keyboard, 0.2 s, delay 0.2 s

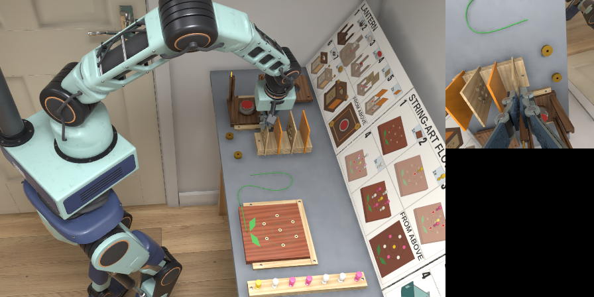R 154 956 941, -3 96 28, -99 0 -10, 3. Base. Camera 1061, 2 75 66, 100 -3 0

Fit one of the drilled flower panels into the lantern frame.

> r10 x3
